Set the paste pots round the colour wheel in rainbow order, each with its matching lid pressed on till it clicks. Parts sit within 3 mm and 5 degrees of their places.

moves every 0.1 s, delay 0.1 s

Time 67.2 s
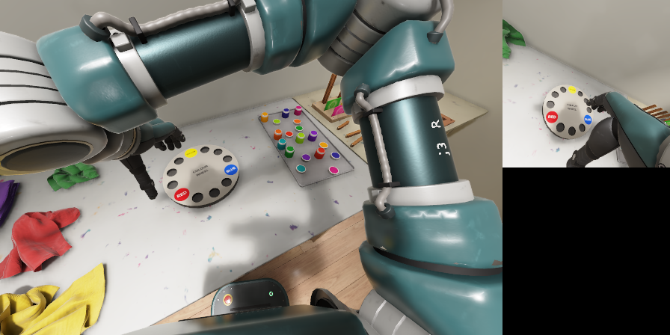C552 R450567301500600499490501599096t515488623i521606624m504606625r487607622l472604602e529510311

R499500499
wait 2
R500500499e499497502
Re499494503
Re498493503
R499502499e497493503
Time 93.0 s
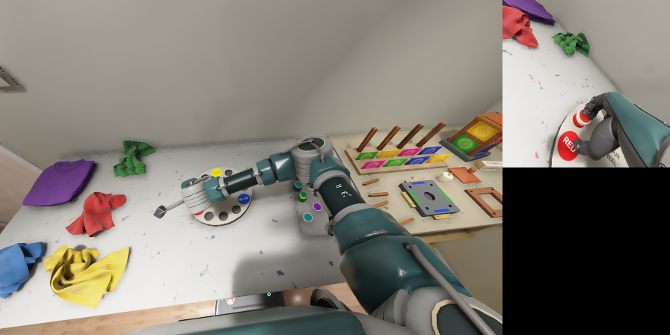C552 R440649325493600501449495586045t515517624i523577626m506577625r490540566l478539560e535580319

R501485501
R506478500i500500499
R524477495499500499500i500498499m500499499
R541481492m500497498e539482502
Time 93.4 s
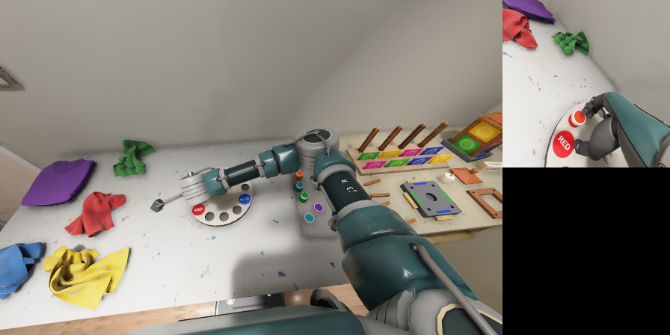C552 R445641324496600498449499586048t515516624i524579626m507580627r490540566l478539560e541574320

R552490492500500499500
R555498492
R556503492500500499500e554496487
R555504492e554492484
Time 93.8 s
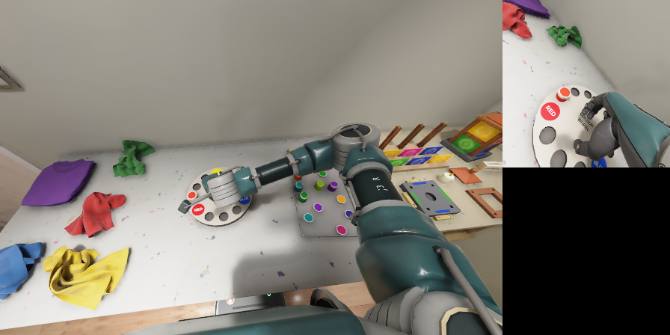C552 R468639321496600498449499586047t515516624i524578626m507578626r490540566l478539560e562571317

R555504492500500499500e555492479
R555504492500500498500e554494474
R555504491e554492469
R555504491501500499500e554490463
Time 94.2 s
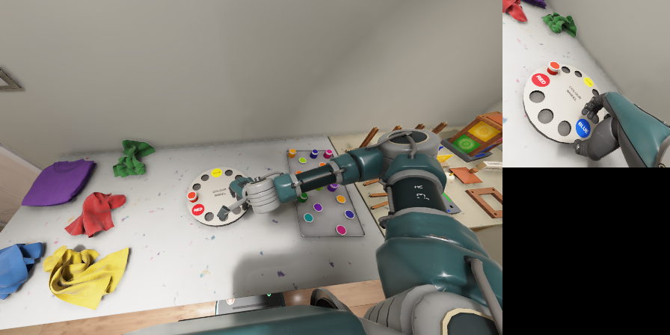C552 R492641318498600499449500586047t515516624i524578626m507578626r490540566l478539560e585567306

R556503492e553488456
R556504492500500499500e550487451
R555504492500500499500e546487446
R555504492e542487440
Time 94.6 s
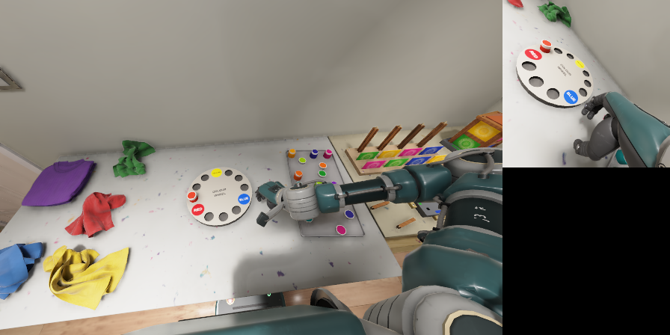C552 R515642315498600500449500586047t515516624i524578626m507578626r490540566l478539560e606562286

R555503491500500499500
R555503492
R555504492500500499500
R552504493501500499500
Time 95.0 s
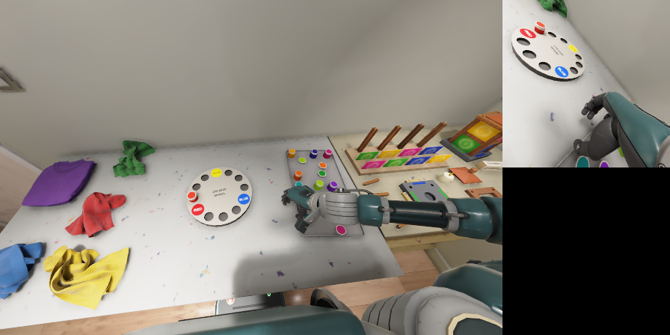C552 R539644312499600500449500586047t515516624i524578626m507578626r490540566l478539560e618558258

R540502494
R527501496500500499500
R513501498
hold
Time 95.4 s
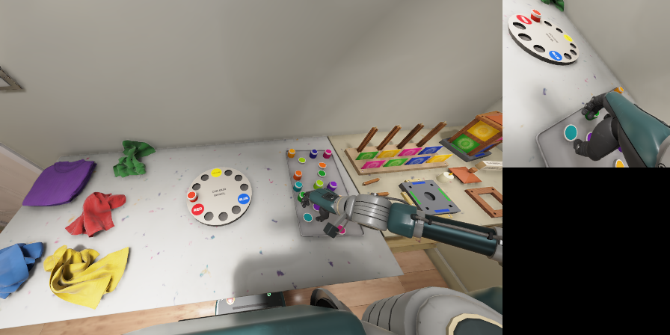C552 R552645310500600500449500586047t515516624i524578626m507578626r490540566l478539560e621556244

hold
hold
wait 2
R498500499
hold
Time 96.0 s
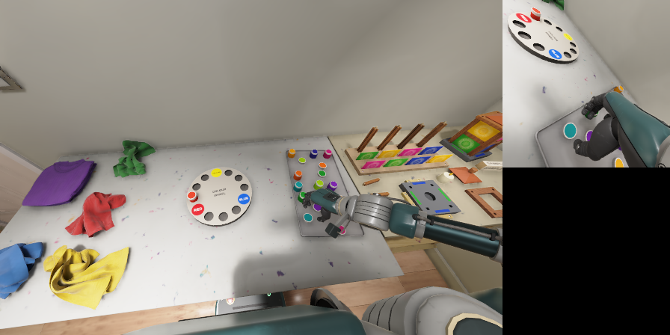C552 R552645310500600500449500586047t515516624i524578626m507578626r490540566l478539560e621556244

R498500499
hold
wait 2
R498509499
R498520500
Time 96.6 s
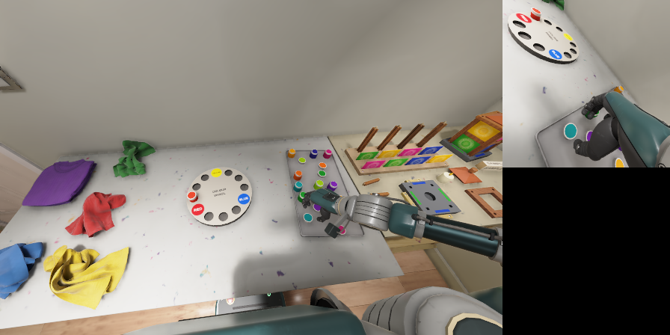C552 R552646311500600500449500586047t515516624i524578626m507578626r490540566l478539560e621556246

R498527500
R499527500
R499521499
R499514499
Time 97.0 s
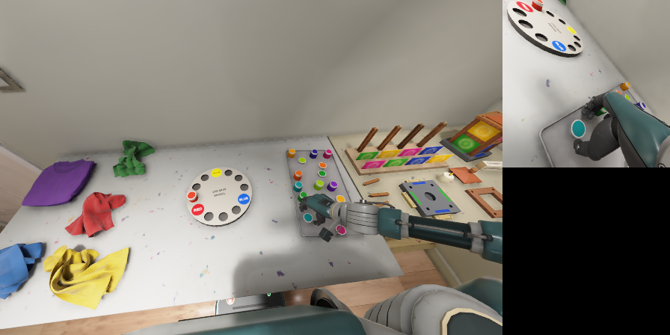C552 R551657310500600500449500586047t515516624i524578626m507578626r490540566l478539560e619558254

R499506499
hold
hold
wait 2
R500499500
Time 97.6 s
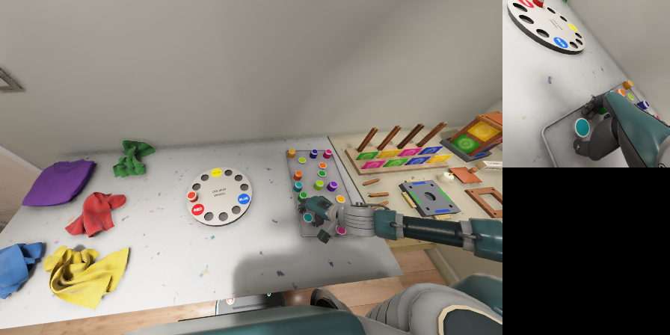C552 R551658311500600500449500586047t515516624i524578626m507578626r490540566l478539560e619559255

hold
hold
hold
R499502498t500505500i500494500m500494500
R499504498t500510500
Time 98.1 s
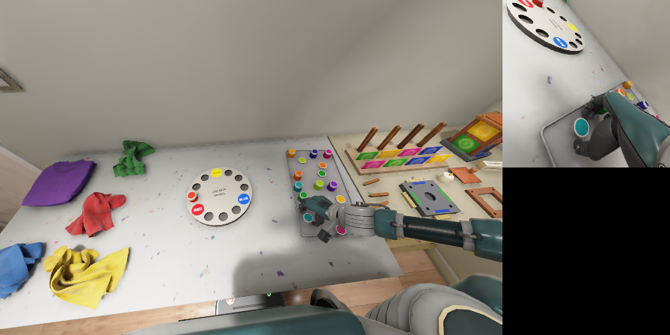C552 R552659311500600500449500586045t515517624i524577626m507576626r490540566l478539560e619559255

Ri500494500m500494500
Rt500504500i500494500m500494500
Rt500504500
Rt501507499i499496499m500497499
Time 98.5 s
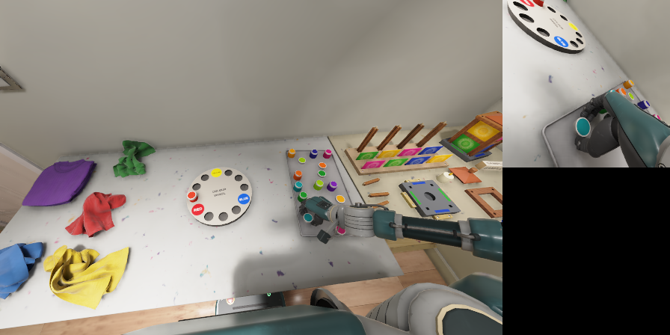C552 R552659311500600500449500586032t515522625i524569626m507569626r490540566l478539560e619559256

Rt502519495i499492498m499493497r500500497l501501498
R500499499t502524493i498491497m499491496
R500492499t502519495i499493498m500493497r500500497l501501497
R499482499i499491497m500493497r500500497
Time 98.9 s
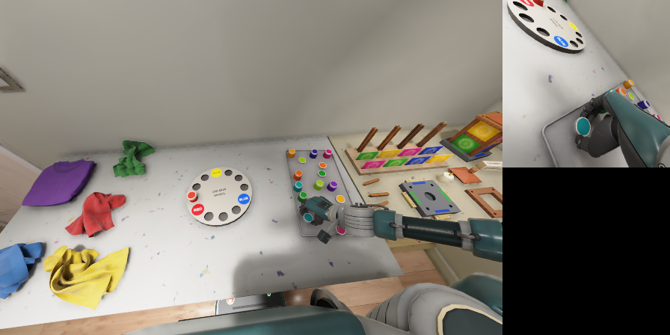C552 R552657310500600500449500586029t515525624i524570625m506569625r490540563l479540557e619558254

R499468500t501515496i499491498r500500497l500500498
R498457502500498500500t501514496i499492498m500494498r500500497l500500498
R497458515500493500500t501515496r500500497l500500498
R495467530500488500500t501516496m500493498l500501498
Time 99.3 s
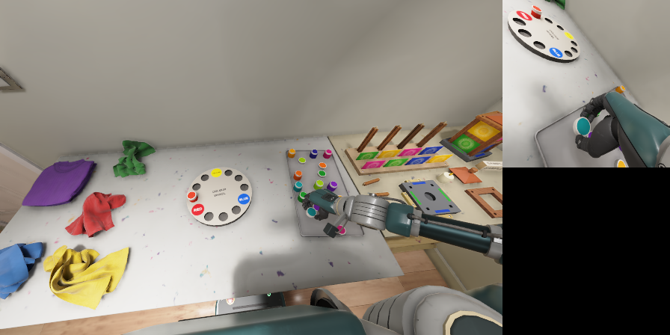C552 R552643314500600500446500584030t515524624i524569625m506568625r490540560l479540555e621556246

R493481543500486500500t501517496i499491498r500501497l500501498
R492491549500486500500l500501498
R492496550500487500500t502520494i498490497m500491497l500501498
R492498547500488500500t502522493i498489497r499501499l500501498
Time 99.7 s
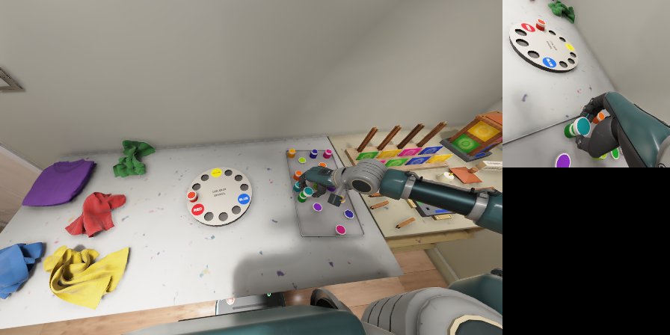C552 R549637333500600500430500571029t514525624i524569625m506569625r490541557l478541552e618557261

R493498535500490500500t503524493i498488497m500489496
R495498522501493500500r500501499
R498499510r500502499
Rt502520494i498490497m500491497
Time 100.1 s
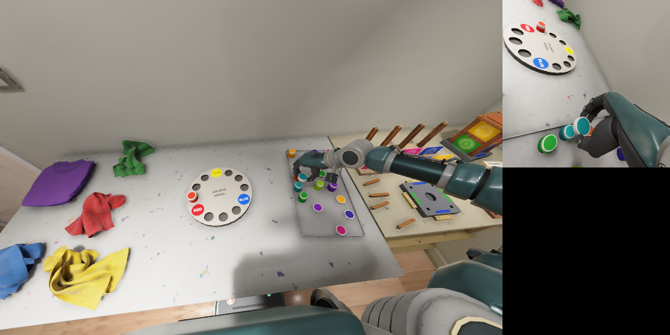C552 R547637344500600500423500564029t515525624i524569625m506568625r490542556l478542551e614557270

Rt501514496i498492498m500494498
Rt501513497
Ri499493499
Rt502515496
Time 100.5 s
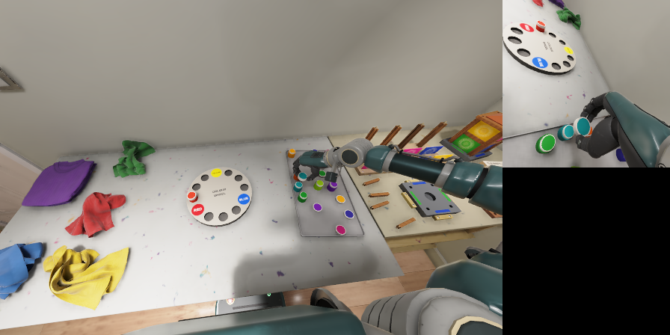C552 R548637344500600500423500564030t514524624i524569625m507569625r490543556l478542551e614557271

R499500498
hold
Rt501516496i499491498
hold
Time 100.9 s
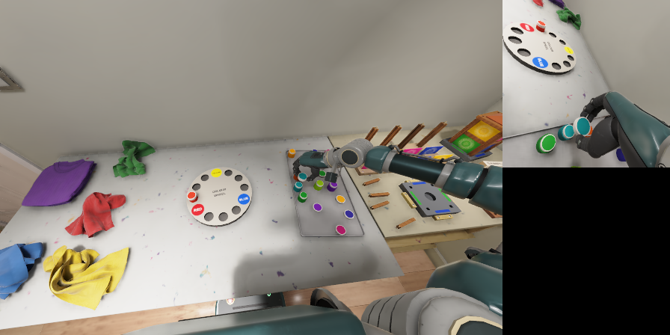C552 R548637344500600500423500564030t515525624i524570625m507569625r490543556l478542551e614557270

hold
R498509498500500499500
R498519498500500498500
R497526498501500497500
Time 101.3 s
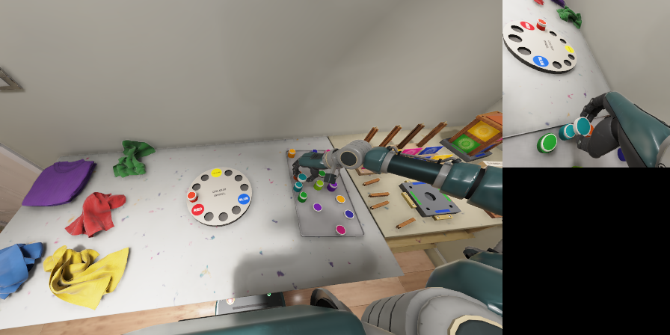C552 R547641344501600500423501564029t514525624i524569625m507569625r490543556l478542551e614558272

R498526498501500497500
R498520499
R499513499
R499509499
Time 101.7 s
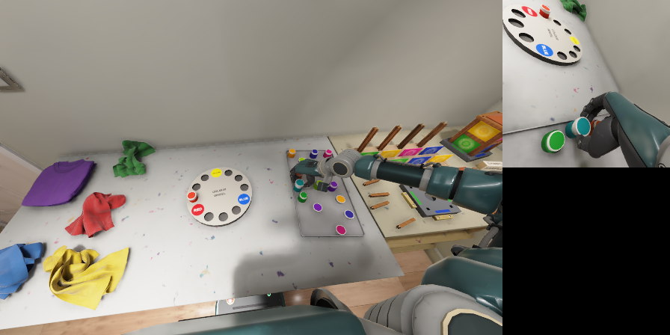C552 R547651344504600501423502564029t514525624i524569625m507569625r490543556l478542551e612561275

R499507499
R499504499
hold
Rt502518495i498490497m499492497
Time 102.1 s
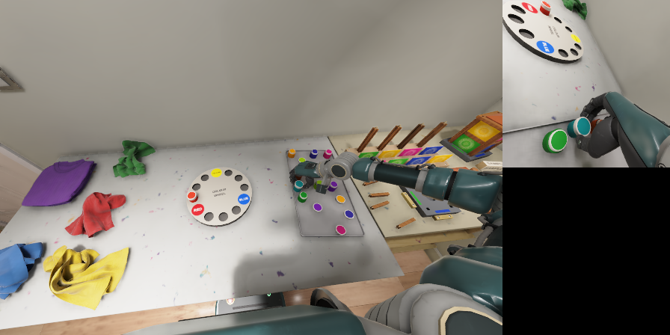C552 R547652344503600501423502564029t514525624i524569625m507569625r490543556l478542551e612562276

Rt503521494i498489497m499491497
Rt502517496i499491498m500493498
R499500498t501506499i500497500m501498500
R499499498t500499500i500501500m501501500
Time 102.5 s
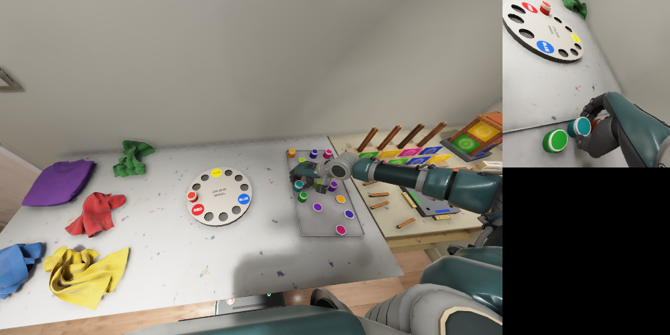C552 R547652344503600501423502564030t514524624i524569625m506569625r490543556l478542551e612562276

R499500498t500499500i500501500m500502500
R499503499500500501500t500498500i500502500m500502500
R499506499499500502500t500498500i500502500m500502500
R499508499499500503500t500495500i500505500m500505500r500499501l500499501
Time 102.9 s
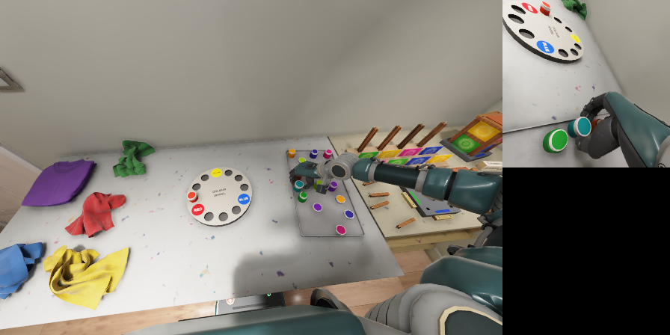C552 R547654344501600500423501564035t514522624i524572625m507572625r490543556l478542551e611562276

R499505499r500500503
Rt501497500r500499504l501498505
Rr500498507l501499503
Rl501499506
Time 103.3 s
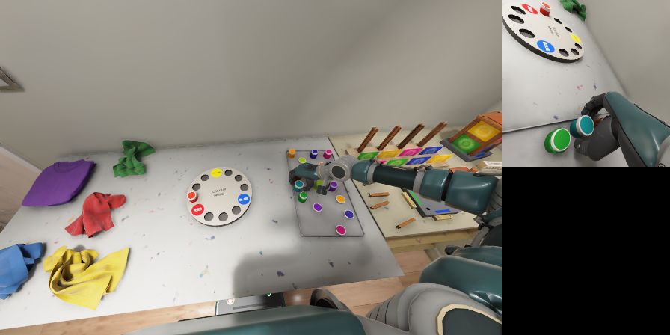C552 R547655344500600500423500564043t515518624i524576625m506576625r490542560l479540555e611563276

Ri499500500r500500503
Rr500500502l500499504
R499500499t500505500i500495500m500495500r500499502
R499502499t500509500i500495500m500491500r500499502
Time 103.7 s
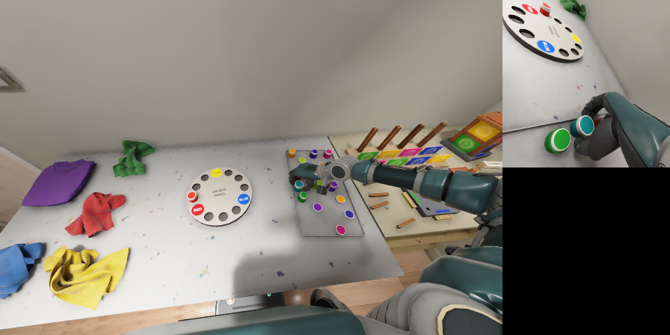C552 R547655344500600500423500564041t515519624i524575625m506575625r490541565l478539559e611563276

R499502499t500504500i500495500m500496500
Rt500503500i500495500m500496500
Rt500503500i500498500
Rt501514497i499494498m500493498r500500498l501501498
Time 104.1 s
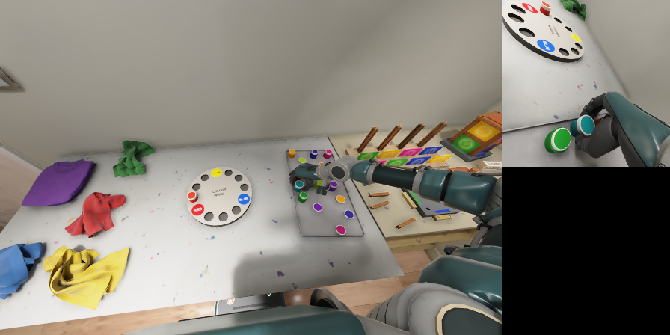C552 R547655344500600500423500564031t515523624i524570626m506569625r490540566l478539559e611563276

R499495499t502524493i498490497m499490496r500500497
R499487499t503525492i498488497m499489496l501500497
R498473499t502525492i499486497m499487496r500500497l501500498
R498458498r500500497l500500498e507484489
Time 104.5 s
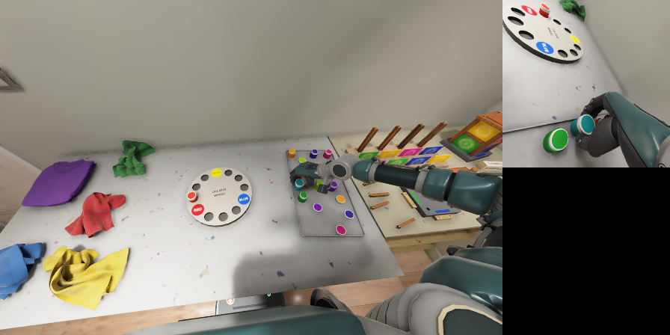C552 R547648344500600500423500564027t515526624i524569625m506567625r490540562l479539556e612561274

R489455498t502523493m500488496l500500498e505486492
R472462498i498488497r500500497l500500498e498492505
R458477499t502522493i498489497m500490496l500501498e491498518
R449490500t502519494i498490497m500491496r500501497l500501498e485501528
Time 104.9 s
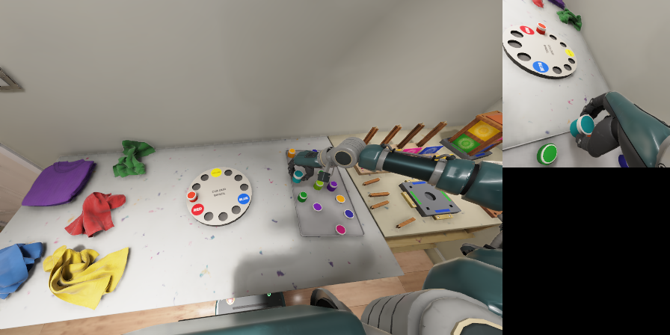C552 R538635344500600500423500564027t515526624i524569625m506567625r490540559l479540554e612557276

R445500499t502518495i499491498m500492497l500501498e480503534
R445504499t501517496l500501498
R445505499i499492498m500493498r499501498
R445504499t501517496l500501499
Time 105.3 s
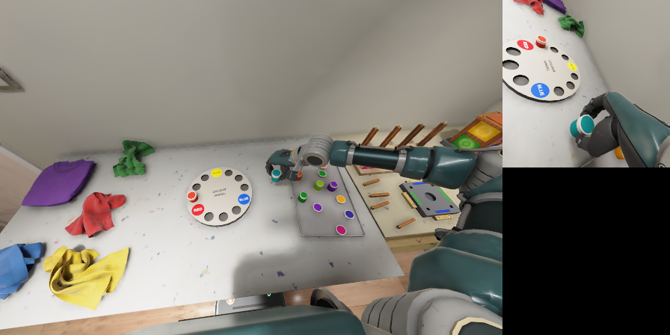C552 R515636344501600500423500564028t515525624i524569625m506567625r490541557l478541552e602560291

R446504499t501516496r500501499
R447504499t501515496r500502499e467511530
R454504499i499493498e470508525
R467503499t501514496e477507517
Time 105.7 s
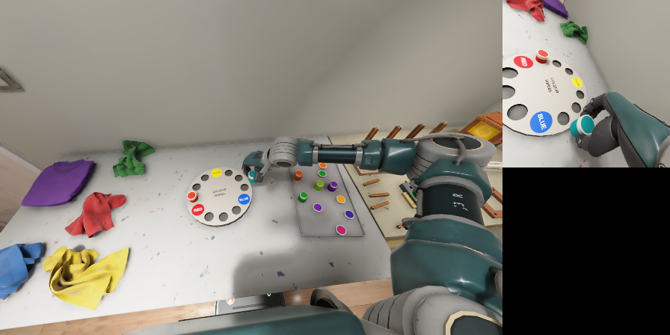C552 R494638344500600500423500564028t515525624i524569625m506568625r490543556l478542551e588565304

R481501498e487504509
R492500499t501516496i499492498
Rt502518495i499491498m500492497
Rt502519495i499490498m500491497
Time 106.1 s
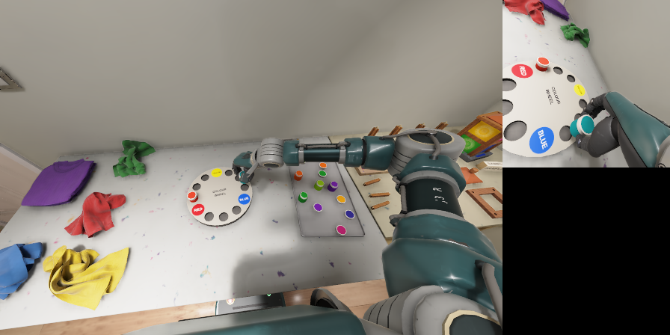C552 R489638344500600500423500564028t515525624i524569625m506567625r490543556l478542551e584566307

hold
R499505498
R500515497
R500524497
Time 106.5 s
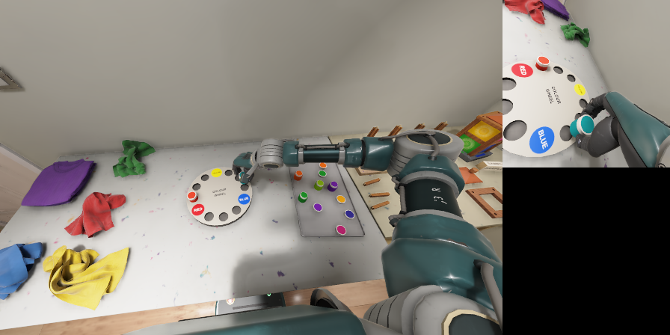C552 R489641344500600500423500564027t515526624i524569625m506567625r490543556l478542551e584567307

R500528498t502517495i498491498m500492497
R500525499
R499519499
R499512499
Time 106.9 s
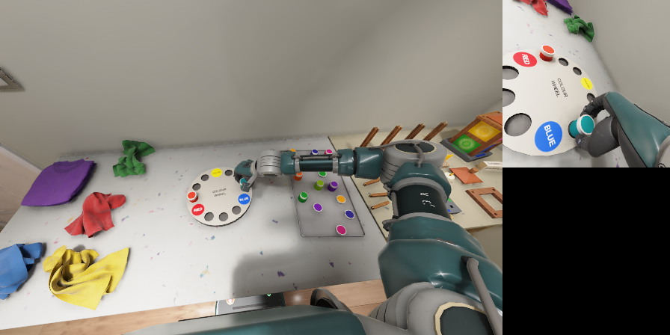C552 R489651344500600500423500564028t515526624i524569626m506567625r490543556l478542551e583573306

R499509499
R500507499
hold
hold
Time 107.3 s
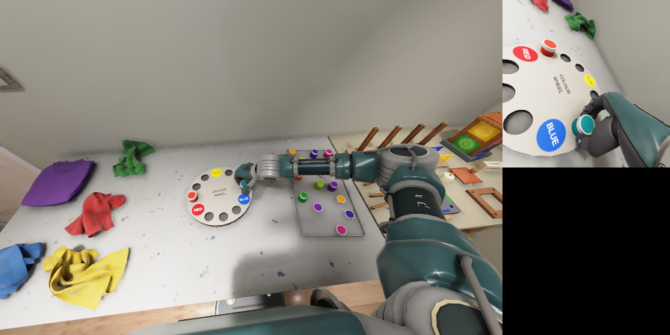C552 R489654344500600500423500564028t515526624i524569626m506567625r490543556l478542551e582575306

hold
R499499499t501513497i499493498m500494498
R499498499t500505499i500498499m500498499
Rt500499500i500501500m500501500
R499498499t500499500i500501500m500501500
R499498499t500498500i500502500m500502500
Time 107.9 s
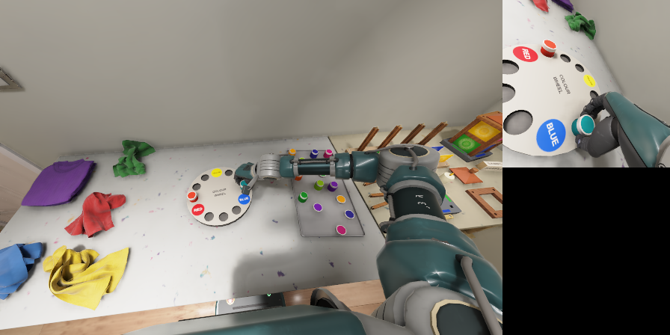C552 R489654344500600500423500564031t515524624i524570625m506569625r490543556l478542551e582575306

R499495499t500498500i500502500m500502500
R499484499500500501500t500494500i500506500m500507500r500499501l500499501e503489501
R500474498499500501500r500499502l500500503e506482501
R506478494498500501500r500498506l500499504
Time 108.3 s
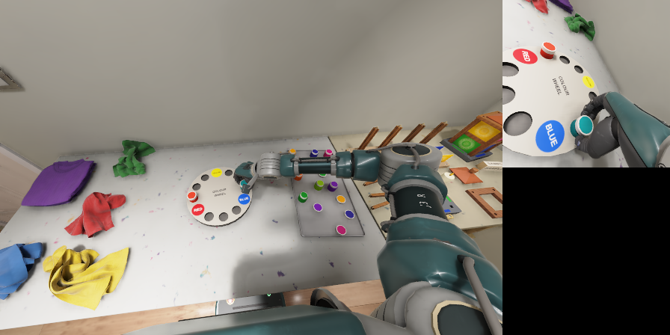C552 R489650344499600500423499564039t515520624i524575625m506574625r490543556l478541552e584571306

R511489490498500502500r500499504l501497504
R513500489498500502500r500498506l501498505
R511505491498500501500r500499505
R506509493
